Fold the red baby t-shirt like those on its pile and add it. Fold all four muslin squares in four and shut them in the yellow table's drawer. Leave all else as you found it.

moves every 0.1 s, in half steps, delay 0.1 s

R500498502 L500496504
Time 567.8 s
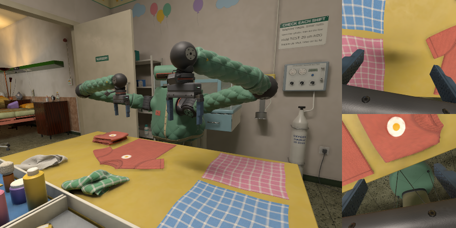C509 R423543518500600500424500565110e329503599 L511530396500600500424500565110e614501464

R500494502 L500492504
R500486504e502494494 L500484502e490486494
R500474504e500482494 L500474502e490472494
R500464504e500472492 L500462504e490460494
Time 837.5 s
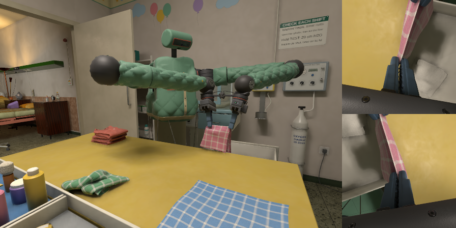C509 R549551462502593464446471421003e438481425 L570551449468594484543529586004e690476528

R502536510490504506500e540514498 L504536512490498506500
R500538508490504506500e540514498 L502538508490498506500
R500536506490502506500e534518500 L500536504490498506500e502518508
R500536506490502506500 L500536504490496504500
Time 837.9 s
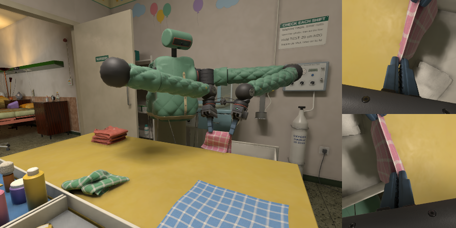C509 R550559464497590457446462425003e447483425 L572559451464590477540537584004e692481533

R498536504490502506500 L500536504490496504500e504534514
R498540504490502506500 L498540504490498506500
R498538502490502506500 L498538502490498506500
R498536502490502504500 L500536502490498504500
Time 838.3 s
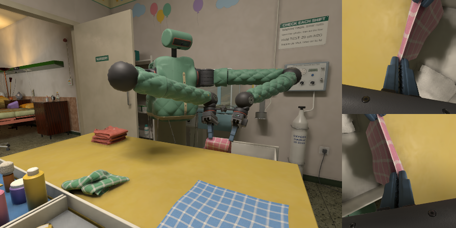C509 R551568464492587451447455428003e454488425 L572568452461587470537544582004e694487536

R496538502490502504500e530518504 L498538502488498504500
R496538502490502506500 L496538500488498506500
R498536502490504506500 L498536502490496506500
R502534510494502504500 L504534510492498504500
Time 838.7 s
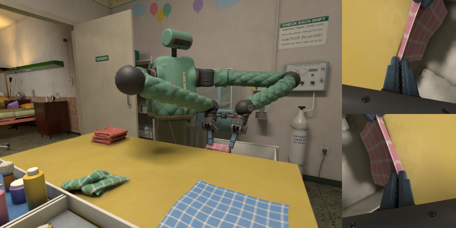C509 R551576464488582445448447433003e460491426 L572576452458583463534552578004e694493539

R508526518496502502500e536518506 L508528518494498502500
R512522528e548496505 L512520528
R516516534e558480507 L516514532
R518510536e554488509 L518512534500500500500
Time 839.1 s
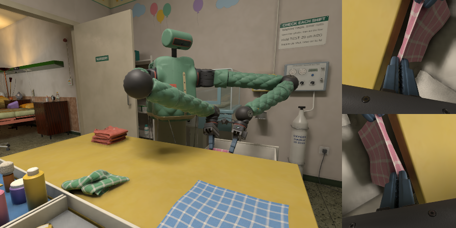C509 R552583467486580442448444435003e468494427 L574582455457580459532556577004e696498544

R516510536 L516510534
R512510532 L514510532
R510508524502498500500 L512508526502500498500
R508506518 L508506518
